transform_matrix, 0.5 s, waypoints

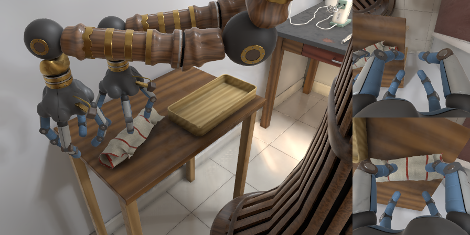R 569 119 108, 0 0 -100, 80 60 0, 104, tips 0 -61 179, 62 0 179, 0 62 179, -61 0 179. L 593 319 166, 0 0 -100, -42 91 0, 60, tips 0 40 179, 39 0 179, 0 -40 179, -40 0 179. Base. Camera 124 756 679, 31 -73 -61, -93 -37 -4
right matrix: -0.598 0.802 0.001 0.569 0.802 0.598 -0.001 0.119 -0.002 0.000 -1.000 0.108; gripper: 0.104; thumb: 0.000 -0.061 0.179; index: 0.062 0.000 0.179; middle: 0.000 0.062 0.179; ring: -0.061 0.000 0.179
left matrix: -0.907 -0.421 -0.002 0.593 -0.421 0.907 -0.004 0.319 0.004 -0.003 -1.000 0.166; gripper: 0.060; thumb: 0.000 0.040 0.179; index: 0.039 0.000 0.179; middle: 0.000 -0.040 0.179; ring: -0.040 0.000 0.179
base: 0.000 0.000 0.000

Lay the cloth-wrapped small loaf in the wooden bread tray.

right matrix: -0.598 0.801 0.001 0.568 0.801 0.598 -0.001 0.118 -0.002 0.000 -1.000 0.108; ring: -0.062 0.000 0.179
left thumb: 0.000 0.039 0.179; index: 0.039 0.000 0.180
